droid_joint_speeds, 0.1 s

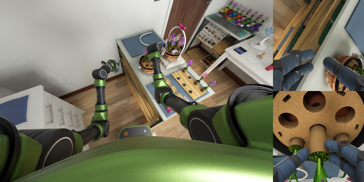R joints -2 32 80 -32 -77 -99, 765 -236 152, 43 14 -89, -31 95 0, 24, tips 0 -21 146, 12 18 146, -12 21 146. L joints -6 7 112 36 -49 141, 652 86 192, 55 -26 -79, 61 -51 60, 13, tips 0 16 145, 12 -14 146, -12 -15 146. Torso joints 658. Base. Camera 97 -8 804, 44 -6 -89, -13 -99 0

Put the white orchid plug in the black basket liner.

[0.00, -0.06, -0.13, -0.03, 0.16, 0.10, 0.93, 0.000, 0.000, 0.000, 0.000, 0.000, 0.000, 0.000, 0.000, 0.000, 0.00, 0.00, 0.00, 0.00, 0.00, 0.00, 0.89, 0.000, 0.000, 0.000, 0.000, 0.000, 0.000, 0.000, 0.000, 0.000, 0.000, 0.000, 0.000, 0.00]
